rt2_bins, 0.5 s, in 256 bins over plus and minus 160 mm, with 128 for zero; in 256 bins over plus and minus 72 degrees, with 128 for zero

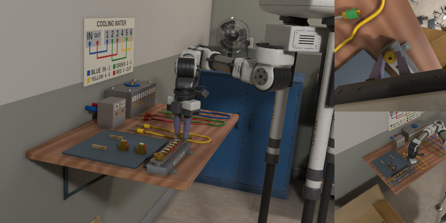R 552 28 58, 0 -1 -100, -59 81 0, 29. Base. Camera 847 1292 470, -18 -95 -25, -98 17 6

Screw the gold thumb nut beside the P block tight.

0 128 128 128 128 128 65 200 128 128 128
